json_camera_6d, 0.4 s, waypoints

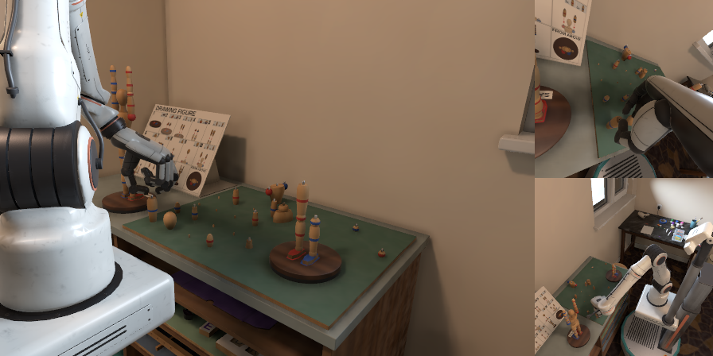R -311 47 1020, -4 96 28, 97 -4 26, 3, tips 24 49 154, 26 85 156, 9 61 105, -14 58 94, -30 56 85. Base. Camera 435, 4 -96 -29
{"arm": {"position": [-0.311, 0.047, 1.020], "rotation": [-0.258, -0.283, 0.924, 0.966, -0.040, 0.257], "gripper": 0.003, "thumb": [0.024, 0.049, 0.154], "index": [0.026, 0.085, 0.156], "middle": [0.009, 0.061, 0.105], "ring": [-0.014, 0.058, 0.094], "little": [-0.030, 0.056, 0.085]}, "base": [0.000, 0.000, 0.000]}

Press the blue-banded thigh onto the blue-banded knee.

{"arm": {"position": [-0.311, 0.054, 1.022], "rotation": [-0.257, -0.284, 0.924, 0.966, -0.040, 0.256], "gripper": 0.001, "thumb": [0.024, 0.051, 0.154], "index": [0.025, 0.083, 0.156], "middle": [0.009, 0.061, 0.105], "ring": [-0.014, 0.058, 0.093], "little": [-0.029, 0.056, 0.084]}, "base": [0.000, 0.000, 0.000]}
